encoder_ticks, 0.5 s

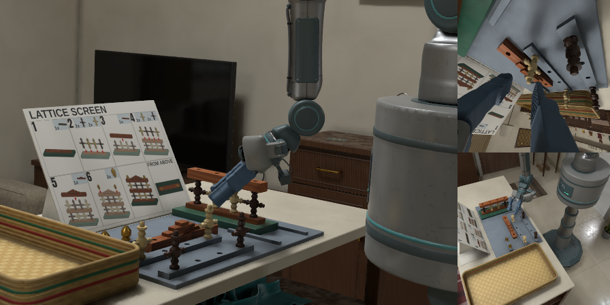R joints 25 66 119 -52 -47 -6, 538 -76 973, 60 36 -71, -52 86 0, 40. Torso joints 471. Base. Camera -258 1245 1329, 50 -85 -17, -86 -51 5
2330,2794,3407,1458,1508,1983,40,471,0,0,2048

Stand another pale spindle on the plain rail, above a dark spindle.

2303,2847,3346,1477,1512,1995,30,471,0,0,2048
